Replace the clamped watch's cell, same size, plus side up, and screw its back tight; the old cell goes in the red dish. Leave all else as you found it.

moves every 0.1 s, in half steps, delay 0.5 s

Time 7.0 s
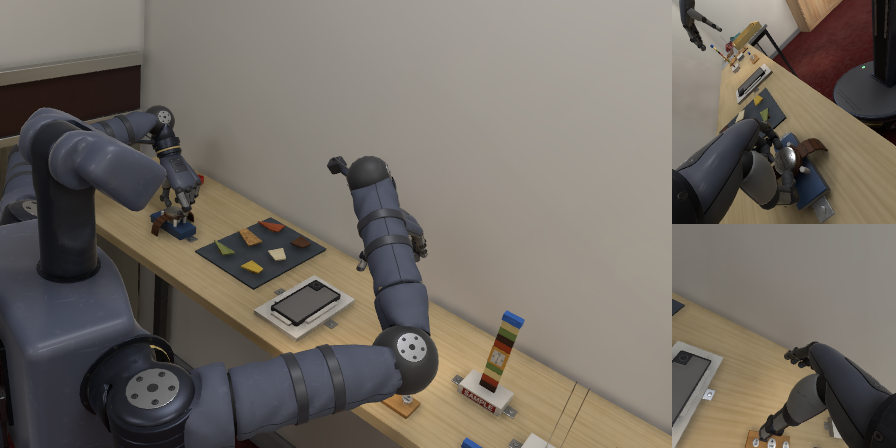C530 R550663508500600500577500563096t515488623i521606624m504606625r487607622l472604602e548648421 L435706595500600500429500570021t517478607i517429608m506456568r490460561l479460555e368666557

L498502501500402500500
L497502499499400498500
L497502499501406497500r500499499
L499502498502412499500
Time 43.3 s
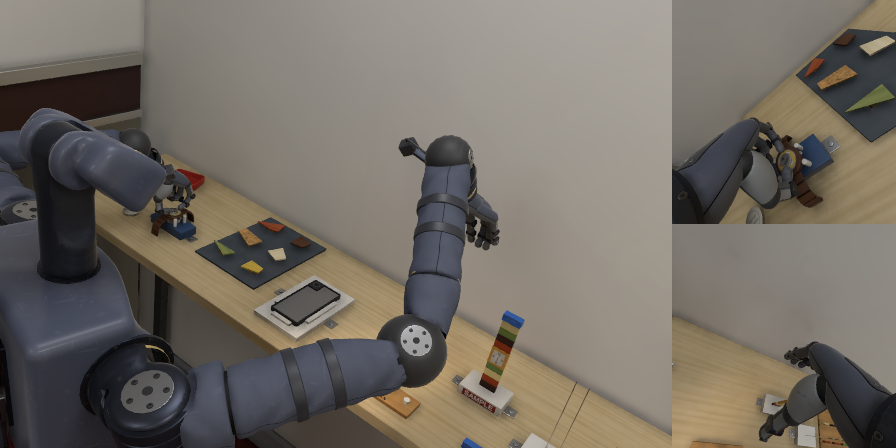C530 R577645499500600500577500563096t515488623i521606624m504606625r487607622l472604602e547639415 L434706595500600500435500424013t518474607i519435608m506456564r490458557l478458552e345659543

L500498500
L500488500
L496476500500496500500m500500502r500500501l501500501
L483468506500484500500m500500504r500501503l500500502
L465466512500470500500t499504499i499496500m500500505r500501505l500500503
L451478517500458500500t497510500i498488500m500500504r500501505
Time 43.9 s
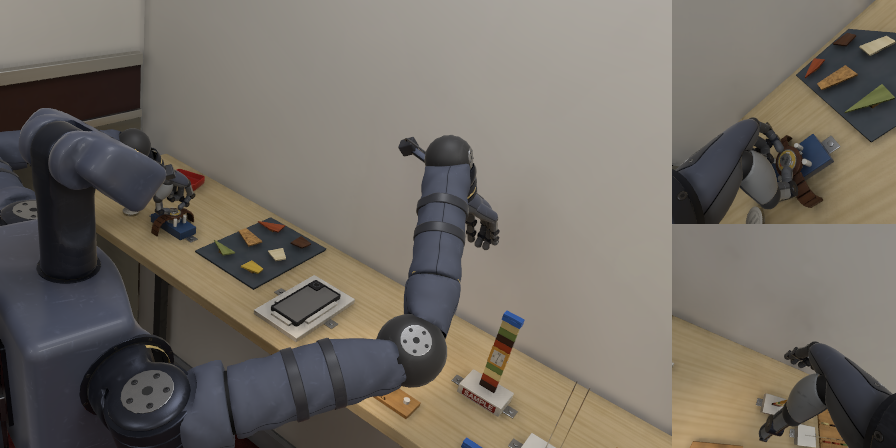C530 R577645499500600500577500563096t515488623i521606624m504606625r487607622l472604602e547639415 L434706595500600500435500424012t518473607i518434608m506457567r490458559l478459554e344659543

L442492520500450500500t498510501m500500503r500500502e484506486
L437498521500446500500t498507501r500500502l500500501e485506488
L437500521500446500500t500503500l500500501e487502491
L438506522501446502500m500500501e491498494
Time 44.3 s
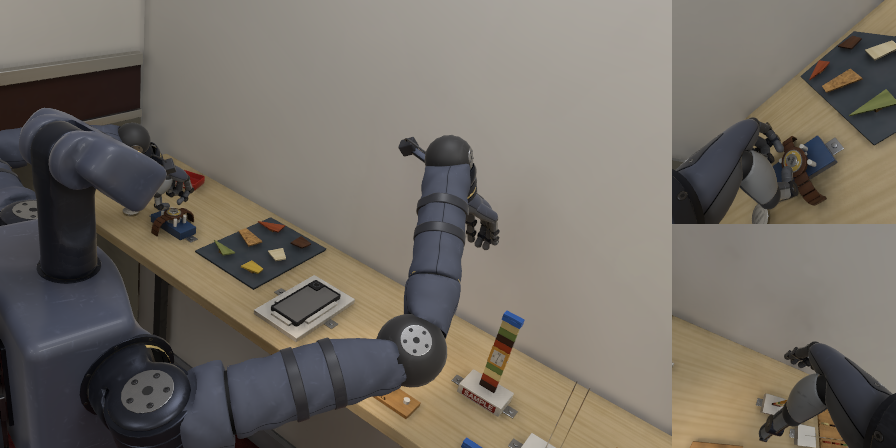C530 R577645499500600499577500563096t515488623i521606624m504606625r487607622l472604602e547639415 L432702596500600500439500420012t518473607i518434608m506457569r490459561l478459555e344659543

L440516521501448502500l501501502e496498498
L451532517500456500500e496500498
L464546514500468500500e497500499
L478546507498482501500e500500500
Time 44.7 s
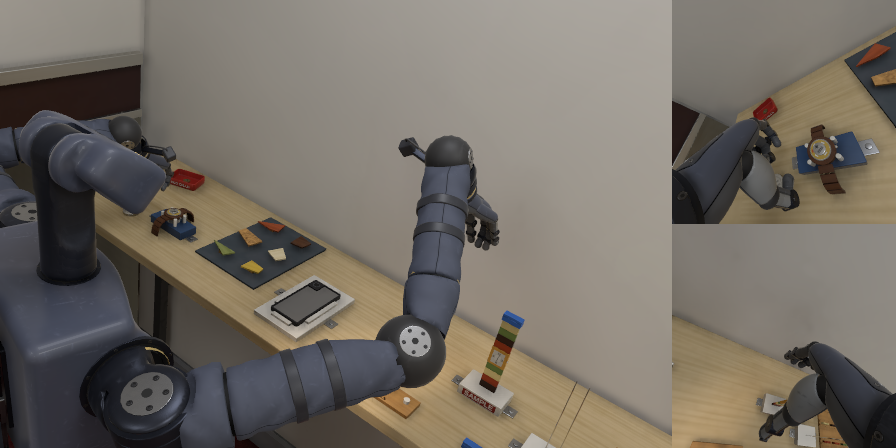C530 R577645499500600500577500563096t515488623i521606624m504606625r487607622l472604602e547639416 L422699599500600500466500406027t516482607i516423608m506457573r490460565l478459557e341660540

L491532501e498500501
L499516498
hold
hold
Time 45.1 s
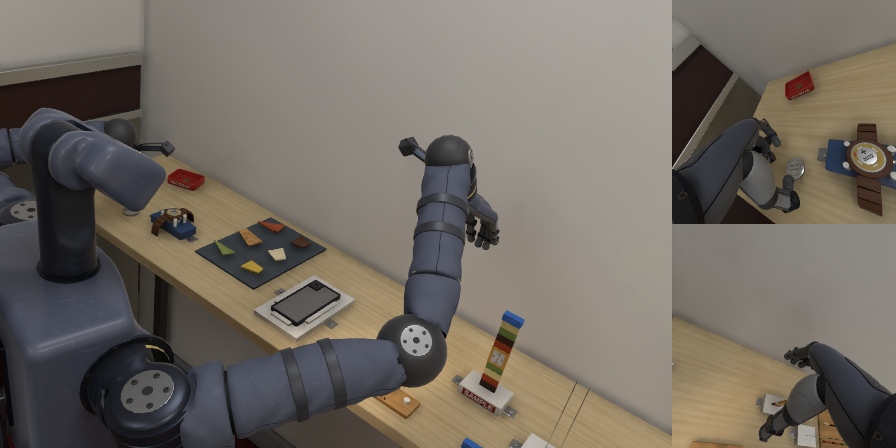C530 R577645499500600500577500563096t515488623i521606624m504606625r487607622l472604602e547639415 L408702604501600500508500400029t516484607i516422608m506457574r490460566l478460559e339659538

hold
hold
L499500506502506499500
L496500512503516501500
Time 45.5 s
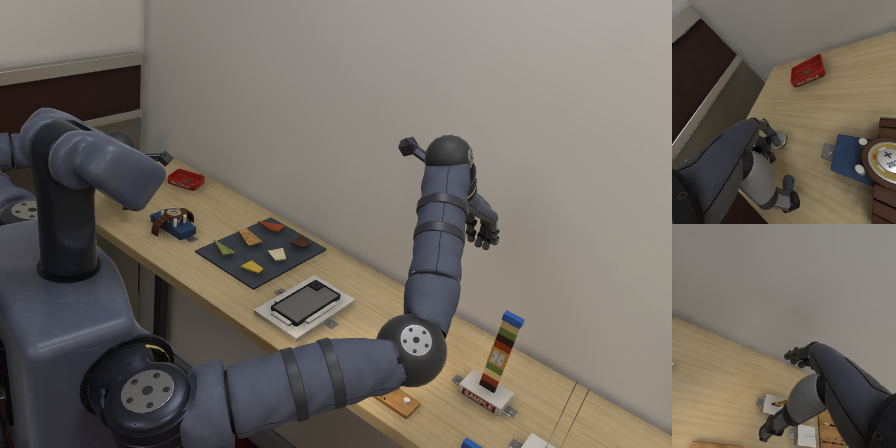C530 R577645499500600499577500563096t515488623i521606624m504606625r487607622l472604602e547639415 L405710605500600499516499401029t516484607i516422608m506457574r490460566l479460559e339659538

L491500523500532500500
L489498531500548500500
L484500538500558500500
L483500541500562500500
L484500538500560500500
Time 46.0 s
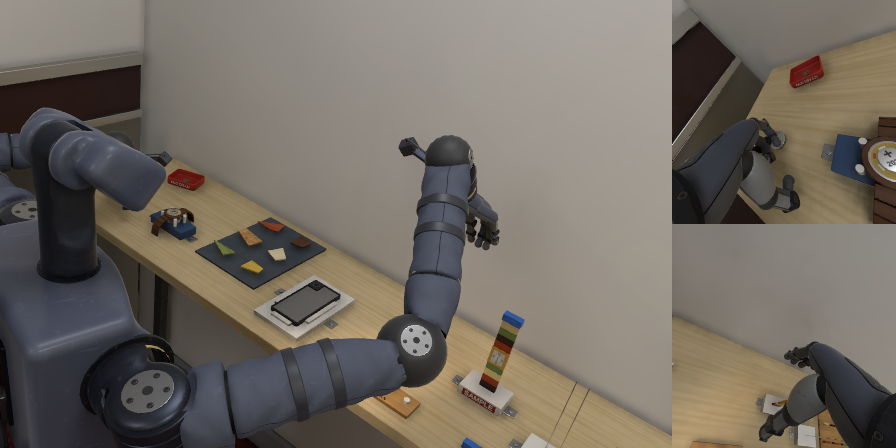C530 R577645499500600500577500563096t515488623i521606624m504606625r487607622l472604602e547639415 L405710606500600500513500401029t516484607i516422608m506457574r490460566l479460559e339659538

L485500536500554500500
L490500525502540499500
L495498515502526499500
L497498507
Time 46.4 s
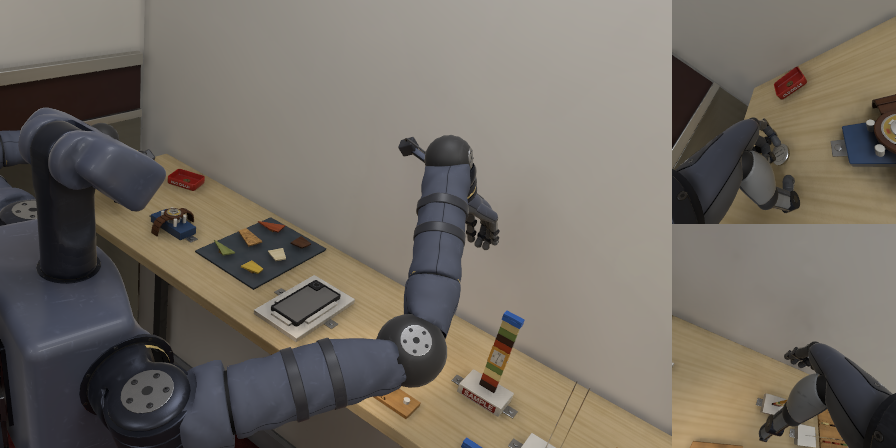C530 R577645499500600500577500563096t515488623i521606624m504606625r487607622l472604602e547639415 L402710613500600499476499403029t516484607i516422608m506457574r490460566l479460559e337659535

hold
hold
hold
hold
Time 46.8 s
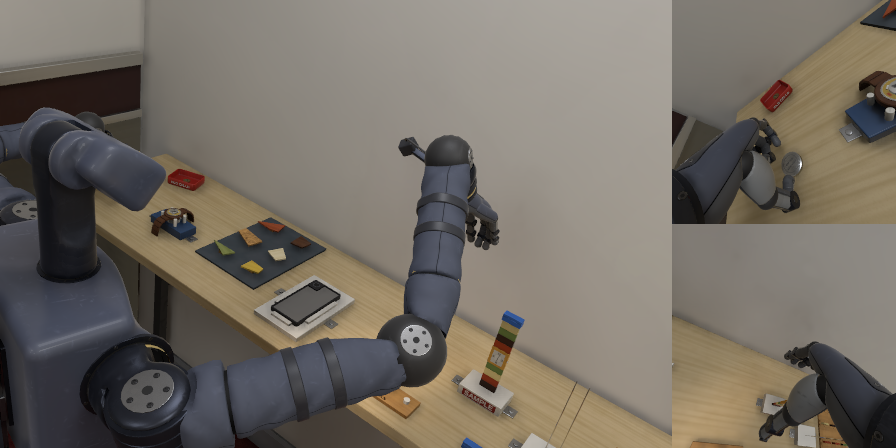C530 R577645499500600500577500563096t515488623i521606624m504606625r487607622l472604602e547639415 L399710620500600500445500417029t516484607i516422608m506457574r490460566l479460559e337659536

L500510500
L499520498
L499528498e498506501
L497530499e498506501
L498526501e499502503
L500518500500502500500e499500503
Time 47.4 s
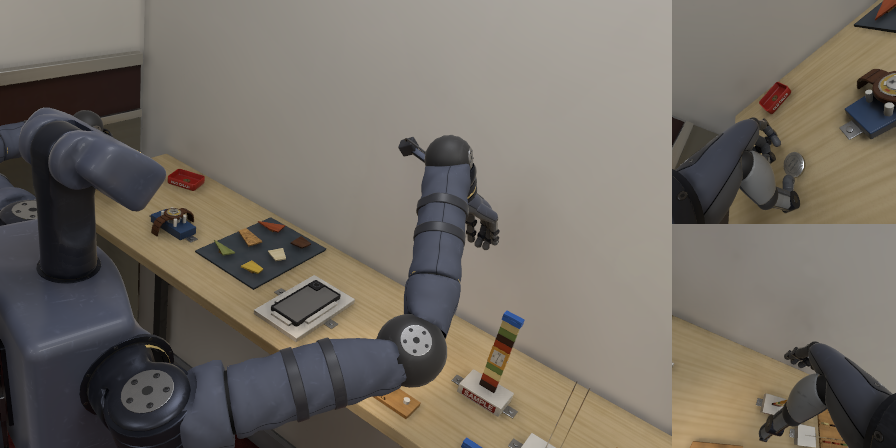C530 R577645499500600500577500563096t515488623i521606624m504606625r487607622l472604602e547639415 L399710620500600500442500418029t516484607i516422608m506457574r490460566l479460559e338659536

L502510499
hold
hold
Lt501501500
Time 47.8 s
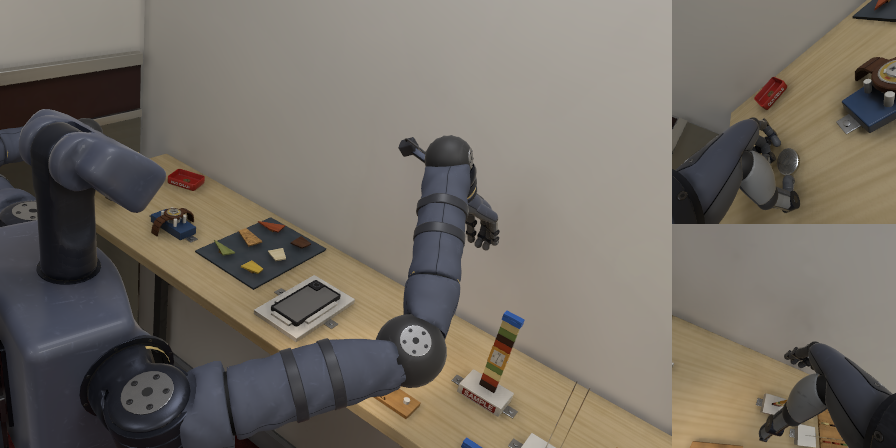C530 R577645499500600499577500563096t515488623i521606624m504606625r487607622l472604602e547639416 L399715620500600500442500418029t516484607i516422608m506457574r490460566l479460559e338660537

hold
hold
Lt501497499i500504500
Lt501495499i500505500
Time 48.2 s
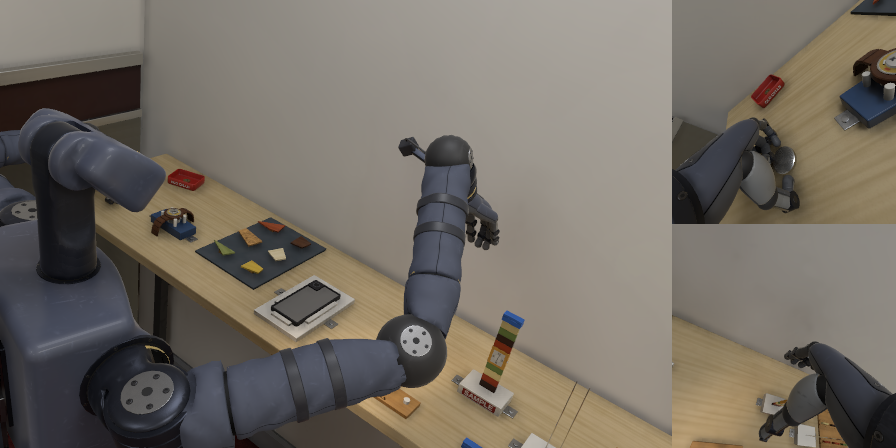C530 R577645499500600500577500563096t515488623i521606624m504606625r487607622l472604602e547639416 L399717620500600500442500419029t515484607i516422607m506457574r490460566l479460559e338660537

Lt501495500i501505500
Lt501496500i501505500
Li500505500
Lt500501500i500502500
Lt500496499i501505499m500500497r500500498l500500498
Lt500491498i501508497r500500497
Lt500490497i501509497m500500497l501500497
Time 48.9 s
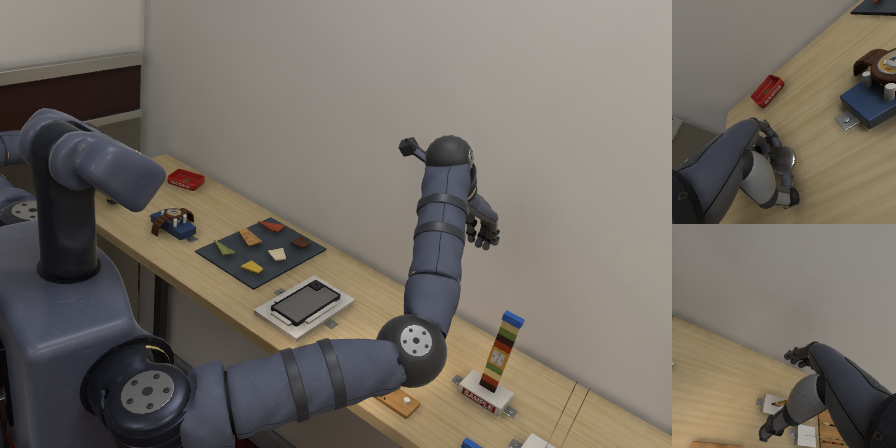C530 R577645499500600500577500563096t515488623i521606624m504606625r487607622l472604602e547639415 L399717620500600500442500419023t516479606i517426607m506457574r490460566l479460559e338660537

Lt501489497i502511497m500500497r500500497
Lt501489497m500500497r500500497l501499498
Lm500500497l500500498
Lm500500497r500500497l500500498
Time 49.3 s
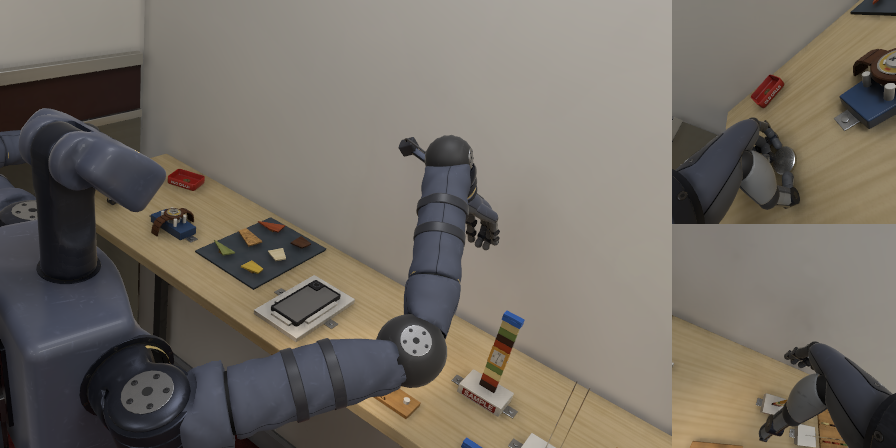C530 R577645499500600500577500563096t515488623i521606624m504606625r487607622l472604602e547639415 L399718620500600500442500419021t517479606i517429607m506457573r490460565l479460558e338660537

L500500500
L500492500m500500497r500499497l500499498
L500482500t501491497i501509497m500500497l500499498
L502460499500498500500t500494498i500506498r500499498l500499498
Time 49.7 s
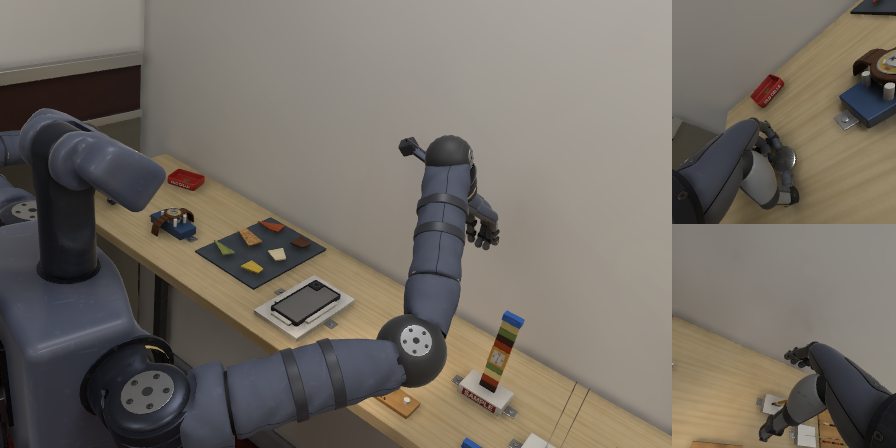C530 R577645499500600500577500563096t515488623i521606624m504606625r487607622l472604602e547639416 L399718620500600500442500419020t517478606i517429607m506457569r490460562l479460555e338660537

L507442493500496500500t500495499i500505499m500499498r500499498l500499498
L527428478500490500500
L549426465500484500500m500499499r499499499
L566444451500476500500t501495498i501505498r499498499
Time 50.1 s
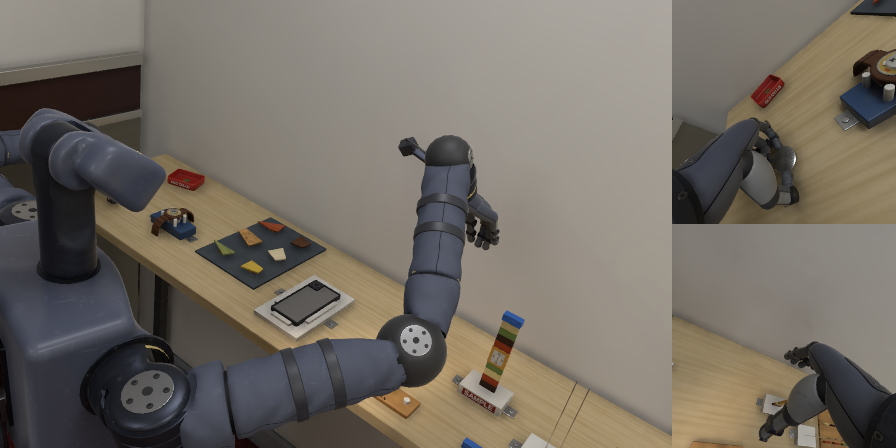C530 R577645499500600499577500563096t515488623i521606624m504606625r487607622l472604602e547639416 L399717620500600500442500419020t517478607i517429607m506457566r490460559l479460553e338660537

L578470444500472500500t501494498i501506498
L584490438500470500500t501492498i501507497
L584498438500470500500t500491497i501509496
L578500444500472500500i502510496
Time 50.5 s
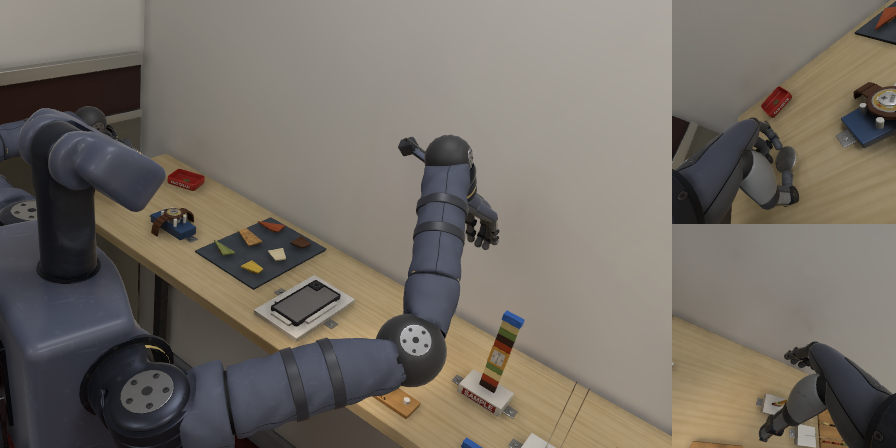C530 R577645499500600499577500563096t515488623i521606624m504606625r487607622l472604602e547639416 L403704617500600500446500416021t516478607i517429608m506456563r490459556l478458551e338660536

L569500449498474501500t501489497i502511496
L550500463497482499500
L531500478499490498500
L512502490500494500500t501489496
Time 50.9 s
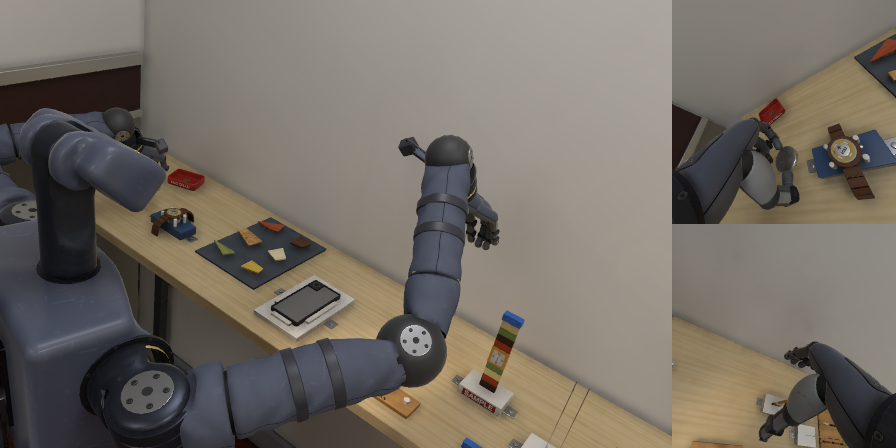C530 R577645499500600499577500563096t515488623i521606624m504606625r487607622l472604602e547639416 L417698606500600500462500408021t517478607i517429608m506455563r490457556l478458551e341659539

Lt500493498i501507497
Lt500496498i500505498
hold
hold
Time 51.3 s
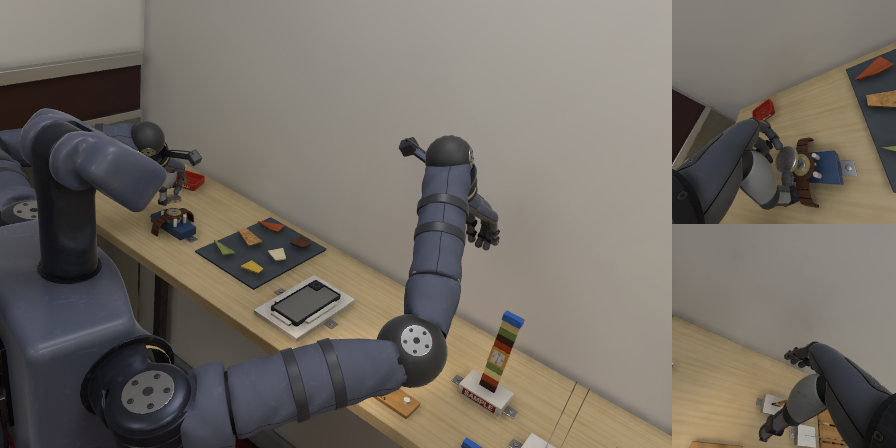C530 R577645499500600499577500563096t515488623i521606624m504606625r487607622l472604602e547639416 L432698596500600500479500402021t517478607i517429608m506455563r490457556l478458551e349659547

L499510498i501505498
L499520498
L499530498
L500532500
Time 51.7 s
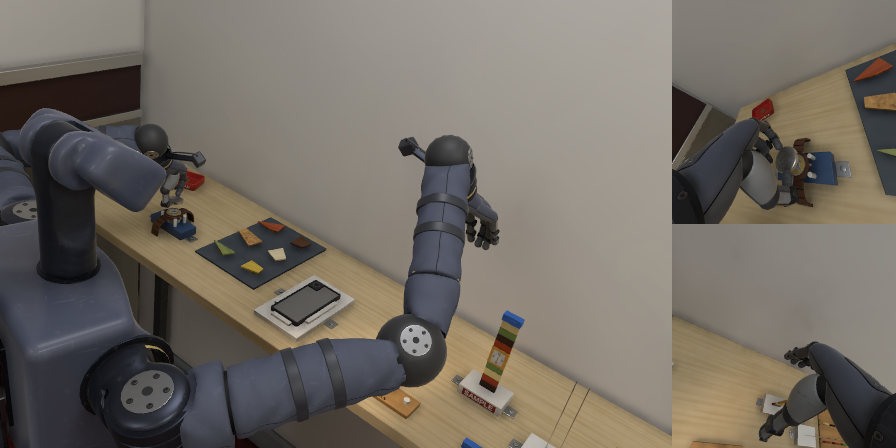C530 R577645499500600500577500563096t515488623i521606624m504606625r487607622l472604602e547639416 L433698594500600500482500402021t517478607i517429608m506455563r490457556l478458551e351659548

L500526500
L500518500
L502510499
Lt501496499i501504499
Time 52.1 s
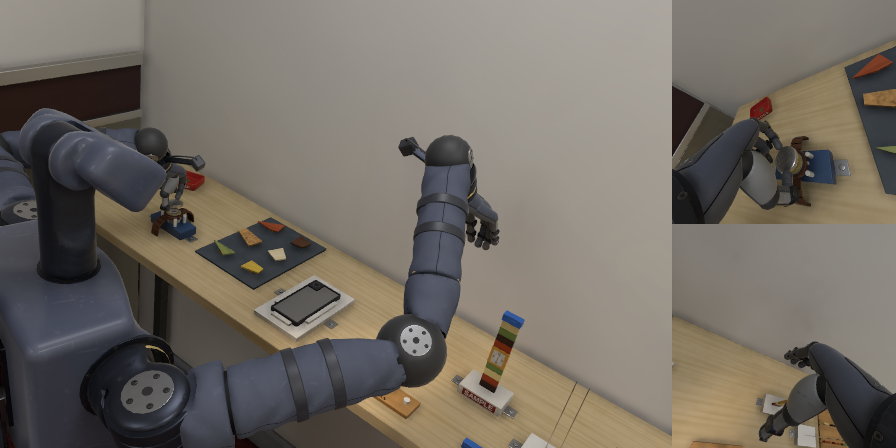C530 R577645499500600500577500563096t515488623i521606624m504606625r487607622l472604602e547639416 L433701594500600500482500402021t517478606i517429608m506455563r490457556l478458551e351660548

Lt501497499m500500502r500501502l501501502
Lm500500503r500501503l501501503
Li500503500m500501504r500501503
Lm500501503r500501503l500501502
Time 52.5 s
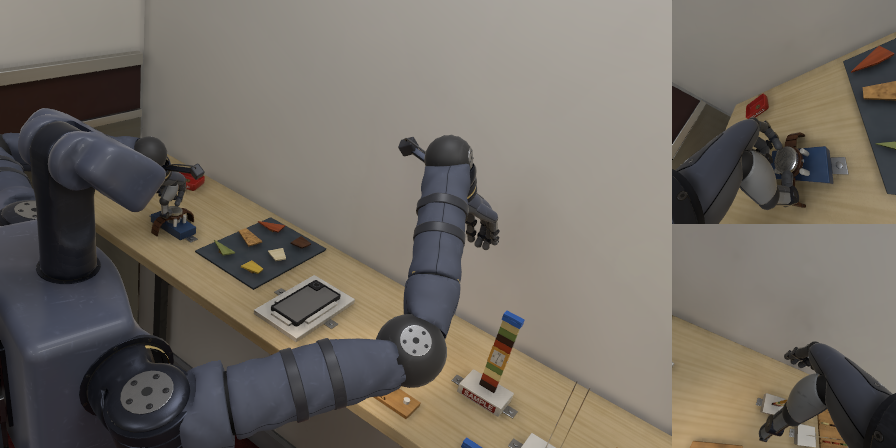C530 R577645499500600500577500563096t515488623i521606624m504606625r487607622l472604602e547639416 L433705594500600500482500402021t516478607i517429607m506455563r490457556l478458551e350660548

L502508499498506501500m500501503l500501502
L500506500498528501500
L500506500498554501500
L502508499498572501500
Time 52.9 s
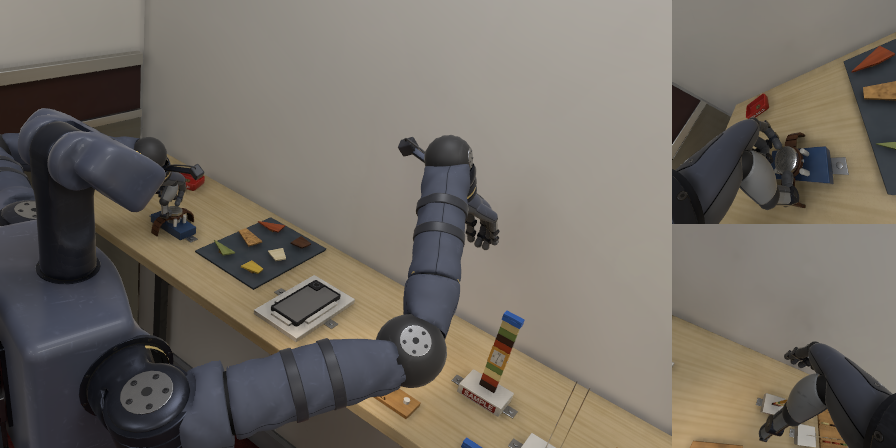C530 R577645499500600500577500563096t515488623i521606624m504606625r487607622l472604602e547639416 L433705594500600501482501402021t517478607i517429606m506455565r490458558l479459553e350660548

L502508499498582501500
L502508499498586501500i500504501e485504488
L503508501498586501500
L502508499498586501500
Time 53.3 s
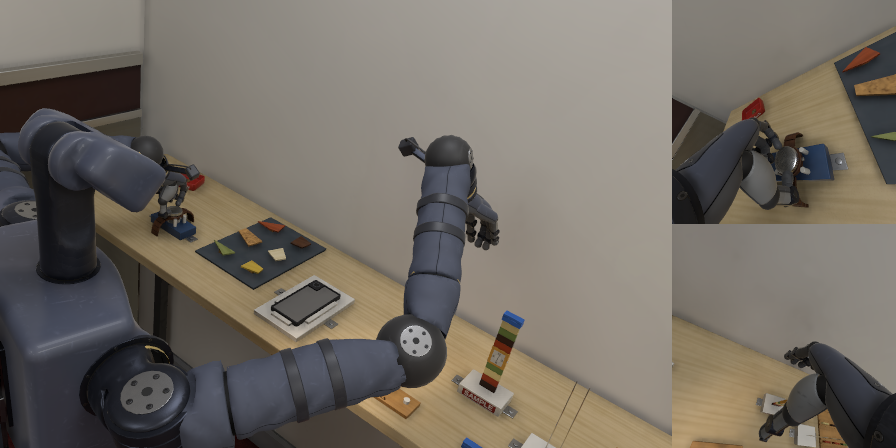C530 R577645499500600500577500563096t515488623i521606624m504606625r487607622l472604602e547639416 L433705594500600501469501405020t517478606i517429606m506457569r490459561l478460555e349660546

L502508499498588501500
L502508499498590501500i500503501
L502508499498596501500e551502539
Re502496499 L502508499498604501500e569496546
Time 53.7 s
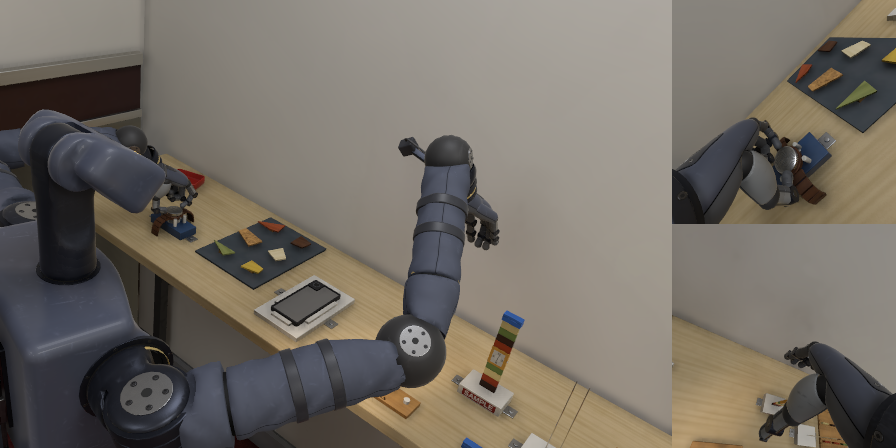C530 R577645498500600500577500563096t515488623i521606624m504606625r487607622l472604602e547639416 L433705595500600500426500433020t517478606i517428606m506457569r490459561l478460555e344659542

L502508499500610500500
L501508497501612502500
L501508497501602502500
L501508497499584503500
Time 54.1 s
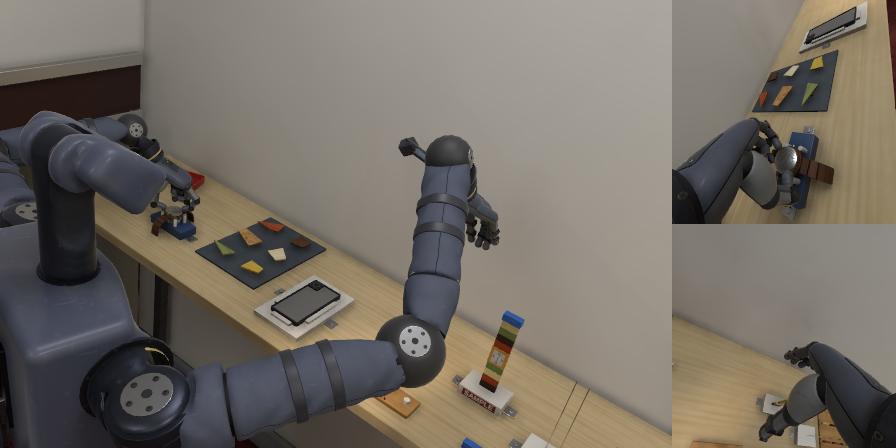C530 R577645498500600500577500563096t515488623i521606624m504606625r487607622l472604602e547639416 L434705595500600500400500499020t517478607i517429606m506457569r490459561l478460555e348660546

L499508498499556503500t500498499i500502500
L499508498499526503500t499500500i500500501
L497508499501492502500t500502500i500498500
L498508501500458500500t500503500i500497500
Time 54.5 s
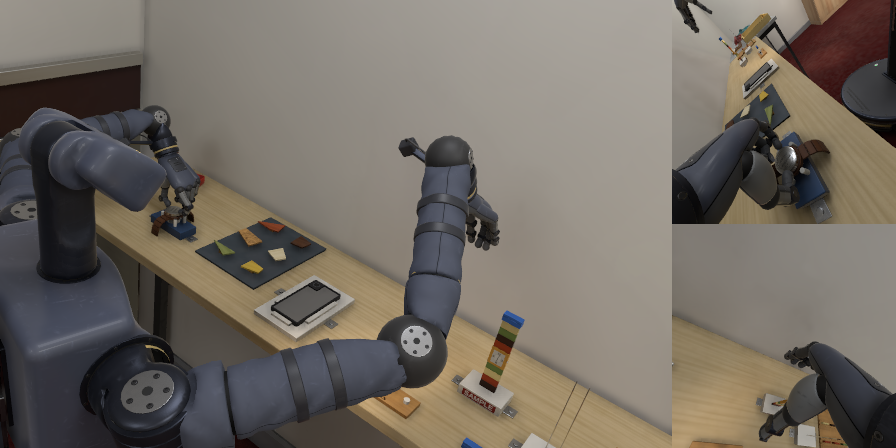C530 R577645498500600500577500563096t515488623i521606624m504606625r487607622l472604602e547639415 L435705595501600500429500571020t517478606i517429606m506457569r490459561l478460555e365660556

L498506501500430500500t499504500i499495501
L498502501500408500500
L497498499500396500500t500502500m500500501r500500501l500500501
L496496498502392499500t500501500m500500503r500500502l500500502
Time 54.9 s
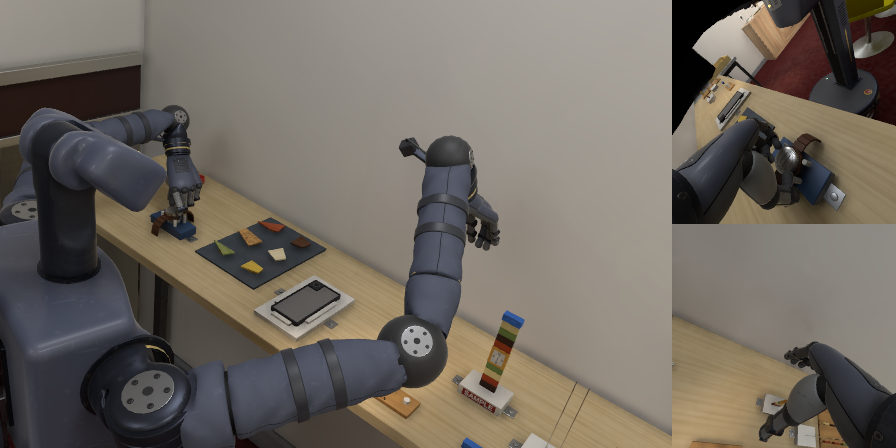C530 R577645499500600500577500563096t515488623i521606624m504606625r487607622l472604602e547639415 L435705594500600500455500590021t517479606i517429606m506457569r490459561l478460555e377660560

L497496499502396499500m500500504l501501503
L499496498501404497500m500500504r500500502
L500498500501410497500i500499501r500500502l501500502
L499498498502412499500r500500502e468500475
